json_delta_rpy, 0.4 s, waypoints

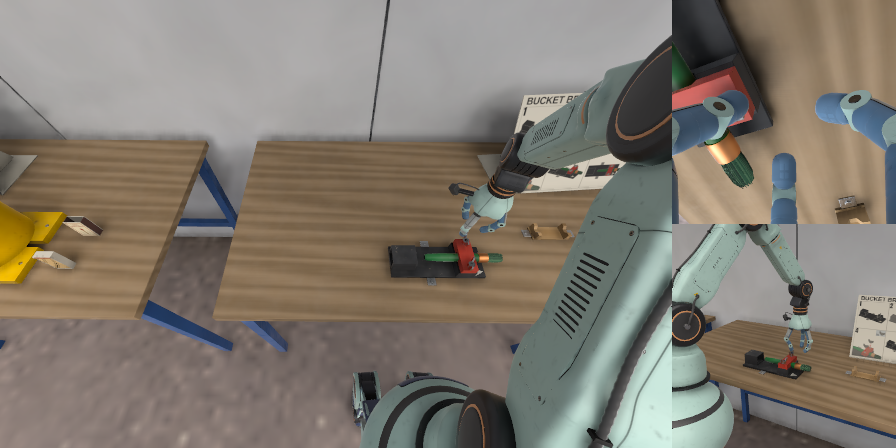R 435 -162 86, -1 0 -100, 64 -77 -1, 49, tips 0 -35 147, 27 16 146, -27 16 147. Base. Camera 42 211 698, 54 0 -84, 0 -100 0

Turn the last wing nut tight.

{"arm": {"position": {"x": -30.7, "y": -21.7, "z": -1.1}, "rotation": {"roll": -0.4, "pitch": 0.0, "yaw": -0.1}, "grip": 0.33, "thumb": {"thumb_x": 0.0, "thumb_y": 4.0, "thumb_z": -1.0}, "index": {"index_x": 0.0, "index_y": 0.2, "index_z": -0.1}, "middle": {"middle_x": -0.3, "middle_y": 0.0, "middle_z": 0.0}}}
